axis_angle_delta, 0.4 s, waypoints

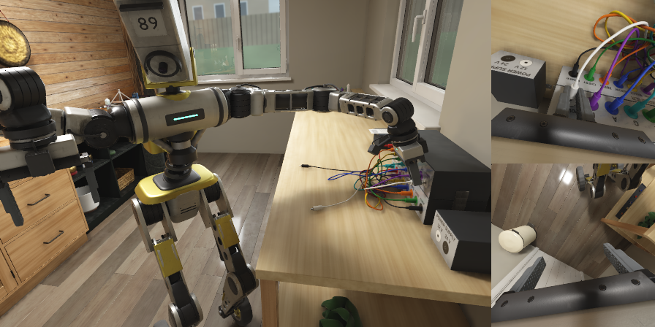R 314 -343 260, 0 0 -100, 0 100 0, 110. L 539 488 126, 26 24 -94, -70 72 0, 13. Base. Camera 881 -295 507, -78 49 -38, 56 83 -6

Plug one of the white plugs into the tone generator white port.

left position: 0.6 0.5 0.1; rotation: 0.58 -0.80 -0.11 0.1; gripper: 0.0
